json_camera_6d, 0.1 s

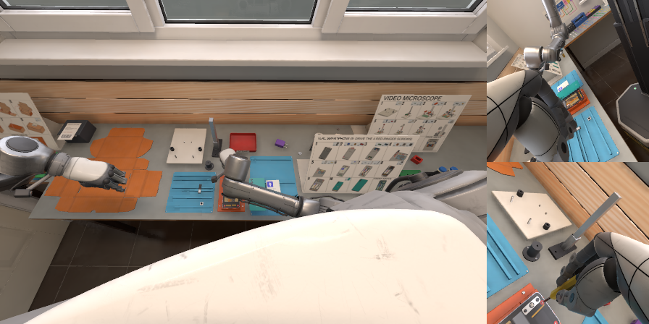R -72 25 811, 1 46 89, -37 -82 43, 4, tips 17 38 134, 26 58 135, 8 59 135, -11 38 70. L -407 88 591, 17 49 85, -99 8 15, 0, tips 23 -48 87, 19 -52 135, 6 -47 80, -11 -44 71. Base. Head -18 60. Camera 829, 0 -50 -87
{"right": {"position": [-0.072, 0.025, 0.811], "rotation": [-0.928, 0.336, -0.161, -0.372, -0.823, 0.429], "gripper": 0.004, "thumb": [0.017, 0.038, 0.134], "index": [0.026, 0.058, 0.135], "middle": [0.008, 0.059, 0.135], "ring": [-0.011, 0.038, 0.070]}, "left": {"position": [-0.407, 0.088, 0.591], "rotation": [-0.001, 0.865, -0.501, -0.985, 0.085, 0.150], "gripper": 0.000, "thumb": [0.023, -0.048, 0.087], "index": [0.019, -0.052, 0.135], "middle": [0.006, -0.047, 0.080], "ring": [-0.011, -0.044, 0.071]}, "base": [0.000, 0.000, 0.000], "head": [-0.315, 1.046]}

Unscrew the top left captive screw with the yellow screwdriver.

{"right": {"position": [-0.071, 0.027, 0.815], "rotation": [-0.928, 0.336, -0.160, -0.372, -0.822, 0.431], "gripper": 0.000, "thumb": [0.020, 0.055, 0.128], "index": [0.024, 0.050, 0.132], "middle": [0.006, 0.048, 0.130], "ring": [-0.011, 0.038, 0.070]}, "left": {"position": [-0.407, 0.088, 0.591], "rotation": [-0.001, 0.865, -0.501, -0.985, 0.085, 0.149], "gripper": 0.000, "thumb": [0.023, -0.048, 0.087], "index": [0.018, -0.052, 0.135], "middle": [0.006, -0.047, 0.080], "ring": [-0.011, -0.044, 0.071]}, "base": [0.000, 0.000, 0.000], "head": [-0.313, 1.046]}
